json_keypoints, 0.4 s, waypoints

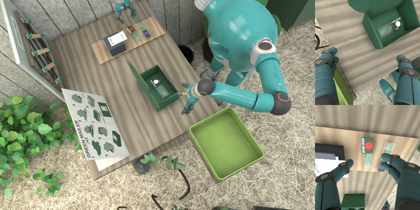R 470 -535 135, -1 10 -100, -100 -6 1, 62, tips 0 -40 146, 12 38 147, -12 39 147. L 511 175 184, 22 -36 -91, -52 -83 21, 126, tips 0 76 145, 12 -74 146, -12 -74 146. Base. Camera 789 568 1254, -12 -38 -92, -84 53 -11
{"right": {"points": [471.1, -546.1, 254.9, 510.2, -532.3, 135.1, 428.8, -537.0, 135.8], "thumb": [0.0, -40.2, 145.8], "index": [11.5, 38.3, 146.6], "middle": [-11.5, 38.6, 146.7]}, "left": {"points": [485.2, 218.2, 292.6, 473.5, 114.0, 199.0, 549.0, 235.3, 168.5], "thumb": [0.0, 75.6, 145.3], "index": [11.5, -74.1, 146.4], "middle": [-11.5, -74.1, 146.3]}, "base": [0.0, 0.0, 0.000]}

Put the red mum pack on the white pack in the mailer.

{"right": {"points": [471.1, -546.5, 146.7, 510.2, -532.8, 26.9, 428.9, -538.0, 27.5], "thumb": [0.0, -39.8, 145.7], "middle": [-11.5, 38.9, 146.8]}, "left": {"points": [485.2, 218.2, 292.6, 473.4, 114.0, 199.0, 548.9, 235.3, 168.5], "thumb": [0.0, 75.2, 144.8], "index": [11.5, -74.0, 146.4], "middle": [-11.5, -74.1, 146.4]}}
